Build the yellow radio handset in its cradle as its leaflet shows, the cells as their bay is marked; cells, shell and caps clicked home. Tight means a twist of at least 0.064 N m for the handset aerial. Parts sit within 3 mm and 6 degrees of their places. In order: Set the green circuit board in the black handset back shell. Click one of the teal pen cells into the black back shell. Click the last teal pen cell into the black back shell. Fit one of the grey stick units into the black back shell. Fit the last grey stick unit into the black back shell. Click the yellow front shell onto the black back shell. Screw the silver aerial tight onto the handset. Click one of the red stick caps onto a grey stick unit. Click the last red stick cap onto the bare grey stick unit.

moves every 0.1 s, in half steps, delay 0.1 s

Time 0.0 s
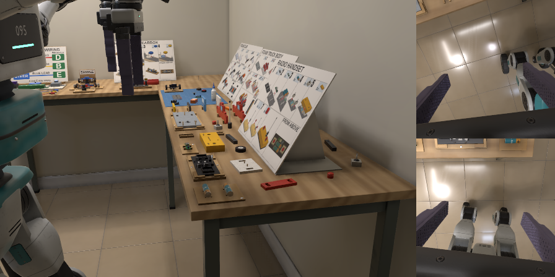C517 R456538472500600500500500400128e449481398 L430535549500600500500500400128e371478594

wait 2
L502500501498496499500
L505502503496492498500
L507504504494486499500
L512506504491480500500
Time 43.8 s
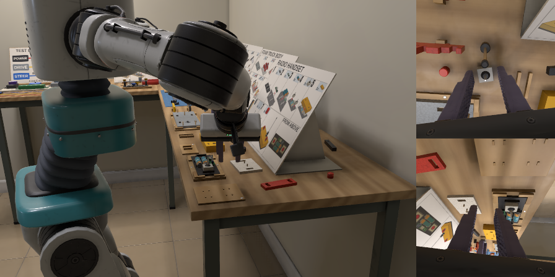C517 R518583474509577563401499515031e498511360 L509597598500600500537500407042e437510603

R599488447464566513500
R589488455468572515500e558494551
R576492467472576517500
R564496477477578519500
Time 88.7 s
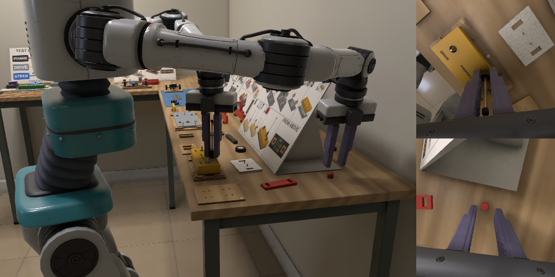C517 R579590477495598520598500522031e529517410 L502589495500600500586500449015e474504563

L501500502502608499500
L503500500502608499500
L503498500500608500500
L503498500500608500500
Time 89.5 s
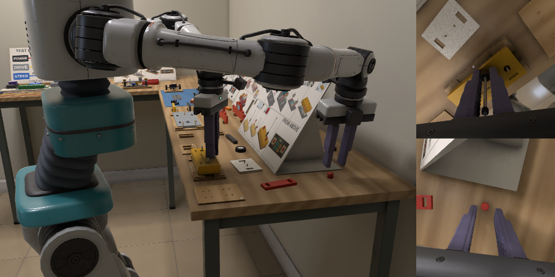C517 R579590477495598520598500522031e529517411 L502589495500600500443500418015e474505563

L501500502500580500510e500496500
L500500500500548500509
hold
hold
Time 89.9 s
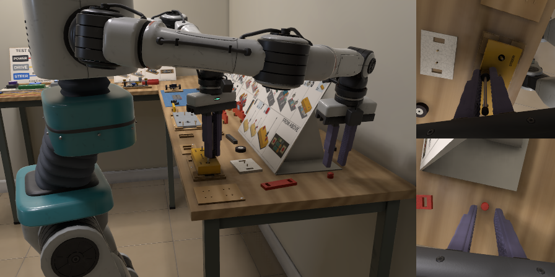C517 R579590477495598520598500522031e529517411 L502589495499600500416499446025e474505563

hold
hold
L500500500
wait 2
L500500500500466500500
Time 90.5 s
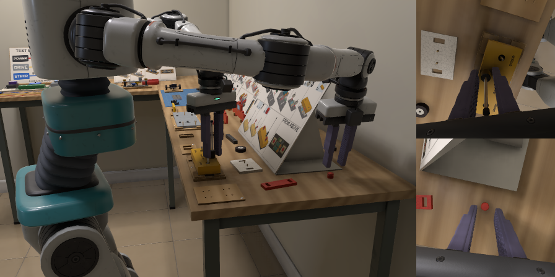C517 R579590477495598520598500522031e529517411 L502589495500600500416500445024e474505563

L500500500500430500500
L500500500500408500500
L500500500500398500500
L500500500500394500500
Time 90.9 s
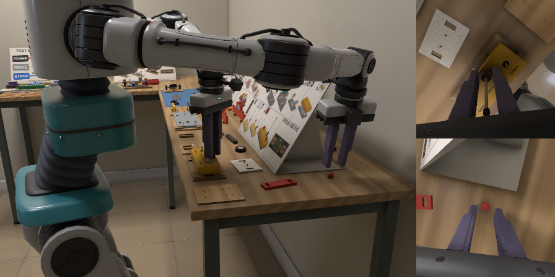C517 R579590477495598520598500522031e529517411 L502589495500600500457500410024e474505563

L500500500500392500500e500492497
L500500500500392500500
L500498500500392500500
L500498500500392500500
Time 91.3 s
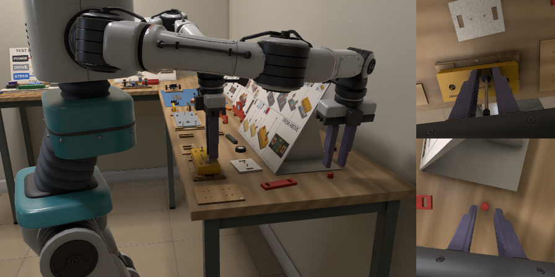C517 R579590477495598520598500522031e529517410 L502589495500600500547500412024e474504563

L500500500500392500500
L500502500500392500500
L500500500500392500500
L500500500500392500500
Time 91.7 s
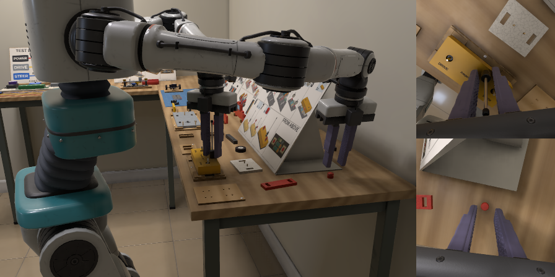C517 R579590477495598520598500522031e529517410 L502589495500600500597500475024e474503563

L500500500500392500500
L500500500500392500500
L500500500500392500500
L500500500502392499500
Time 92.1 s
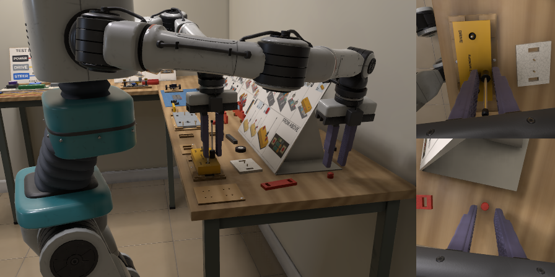C517 R579590477495598520598500522031e529517410 L502589495499600500589501545024e474503563

L500500500502392499500
L500500500500392500500
L500500500500392500500
L501500502500392500500
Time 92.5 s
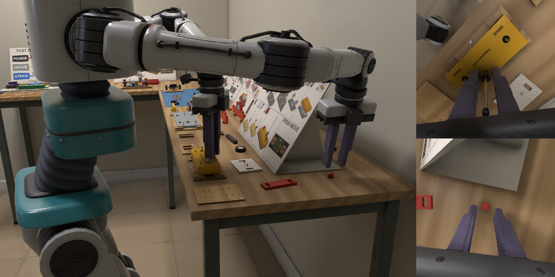C517 R579590477495598520598500522031e529517410 L502589495500600500527500596024e474502562

L500500500500392500500e500486497
L500500500500392500500
L499500498500394500500
L500500500500404500500
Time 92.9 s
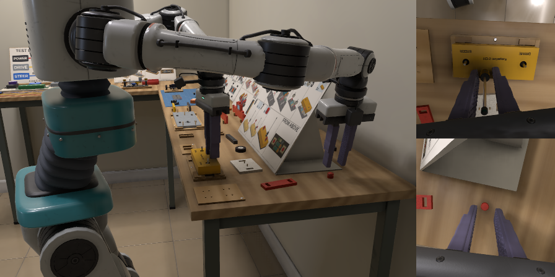C517 R579590477495598520598500522031e529517410 L502589495500600500447500585024e474500562

L500500500502420499476
L500500500500452500500
L500500500500484500500
hold
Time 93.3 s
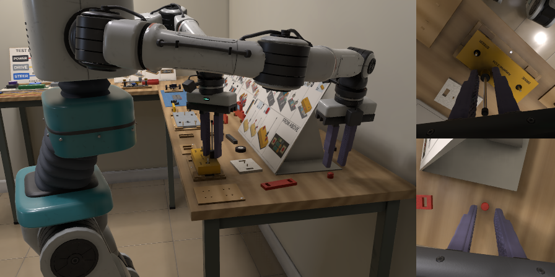C517 R579590477495598520598500522031e529517410 L502589495500600500414500551024e474500562

hold
hold
L500500500500506500500
L500500500500534500500
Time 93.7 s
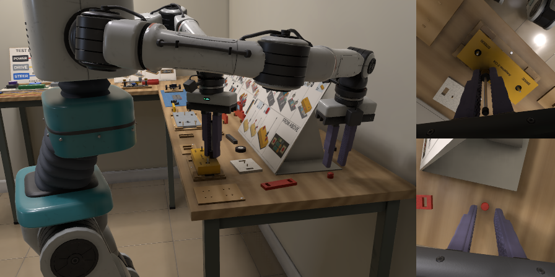C517 R579590477495598520598500522031e529517410 L502589495500600500414500551015e474500562

L500500500500568500500
L500500500500592500500
L500500500500604500500
L500500500500608500500
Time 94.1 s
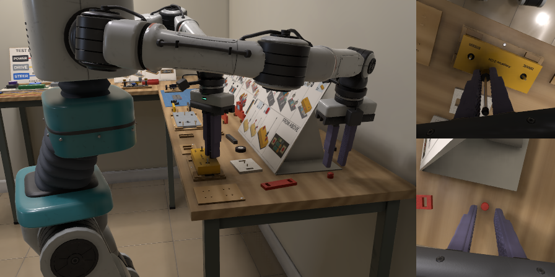C517 R579590477495598520598500522031e529517410 L502589495500600500454500589015e474501562

L500500500500610500500
L500500500500610500500
L500500500500610500500
L500500500500610500500
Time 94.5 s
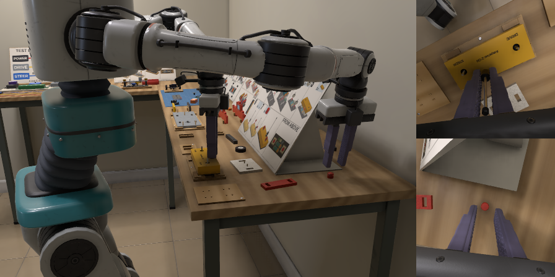C517 R579590477495598520598500522031e529517410 L502589495500600500535500594015e474502563

L500500500500610500500
L500500500500610500500
L500500500500610500500
L500500500500610500500e500496500
